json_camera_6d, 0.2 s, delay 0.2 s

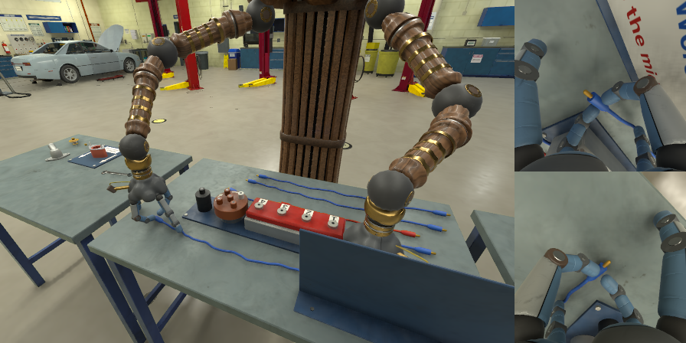R -372 168 866, 3 86 50, 54 -44 72, 11, tips 0 -15 163, 116 0 177, -1 15 162, -124 0 174. L 274 281 617, 2 86 51, -12 50 -85, 12, tips 0 16 162, 116 0 177, -1 -16 162, -115 0 177. Base. Camera 592, -2 -86 -51
{"right": {"position": [-0.372, 0.168, 0.866], "rotation": [-0.839, -0.255, 0.482, 0.544, -0.437, 0.716], "gripper": 0.011, "thumb": [0.000, -0.015, 0.163], "index": [0.116, 0.000, 0.177], "middle": [-0.001, 0.015, 0.162], "ring": [-0.124, 0.000, 0.174]}, "left": {"position": [0.274, 0.281, 0.617], "rotation": [0.992, 0.044, -0.115, -0.122, 0.505, -0.855], "gripper": 0.012, "thumb": [0.000, 0.016, 0.162], "index": [0.116, 0.000, 0.177], "middle": [-0.001, -0.016, 0.162], "ring": [-0.115, 0.000, 0.177]}, "base": [0.000, 0.000, 0.000]}

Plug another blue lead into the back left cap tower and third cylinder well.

{"right": {"position": [-0.372, 0.177, 0.872], "rotation": [-0.838, -0.255, 0.481, 0.544, -0.437, 0.716], "gripper": 0.013, "thumb": [0.000, -0.017, 0.163], "index": [0.136, 0.000, 0.165], "middle": [-0.001, 0.016, 0.162], "ring": [-0.142, 0.000, 0.161]}, "left": {"position": [0.274, 0.281, 0.617], "rotation": [0.992, 0.044, -0.115, -0.121, 0.505, -0.855], "gripper": 0.000, "thumb": [0.000, 0.013, 0.160], "index": [0.116, 0.000, 0.176], "middle": [0.000, -0.009, 0.158], "ring": [-0.116, 0.000, 0.176]}, "base": [0.000, 0.000, 0.000]}
